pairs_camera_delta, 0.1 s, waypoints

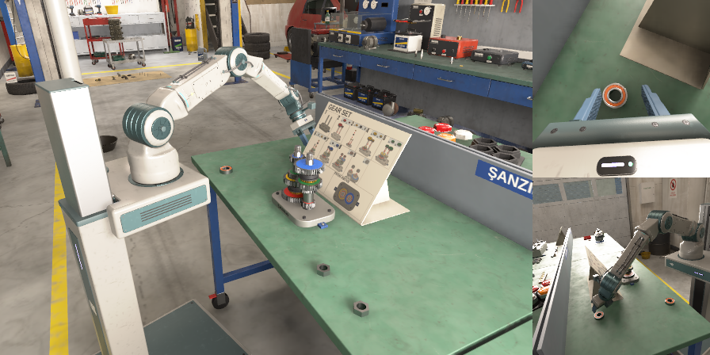R 196 -133 1623, 48 88 4, -58 35 -74, 65. Base. Camera 644, -2 -90 -43

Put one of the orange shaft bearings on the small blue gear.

position x=+12 y=-2 z=+8 rotation rx=+0.5 ry=+0.3 rz=-0.6 | base forward=+0 left=+0 turn_left=+0.0
